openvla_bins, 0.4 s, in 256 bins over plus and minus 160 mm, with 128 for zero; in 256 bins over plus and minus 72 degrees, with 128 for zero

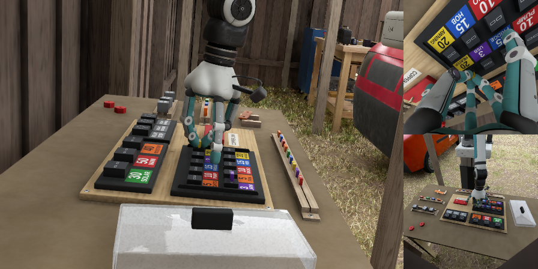R -2 10 902, -22 94 26, -98 -22 -2, 2, tips 0 -7 145, 89 -29 145, 6 8 146, -6 8 147, -89 -29 145. Base. Camera 1153, 8 -96 -26

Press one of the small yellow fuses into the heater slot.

128 123 126 128 128 128 0 128 112 139 128 128 128 137 143 139 119 141 138 128 128 128 128 128 128
